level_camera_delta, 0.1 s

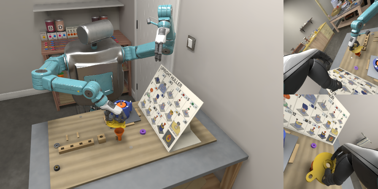R -125 728 828, 0 100 -1, 98 0 -21, 20, tips 17 22 107, 17 69 108, 6 45 64. L 94 432 1020, 0 100 0, 14 0 99, 68, tips 15 -5 124, 23 -88 126, 7 -88 125. Base. Camera 881, 1 55 83, 100 -1 0

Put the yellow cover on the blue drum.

R502495541500471500485t500507498i501492497m500501499 L500500500500500500501t500500500i500500500m500501500 B500500500
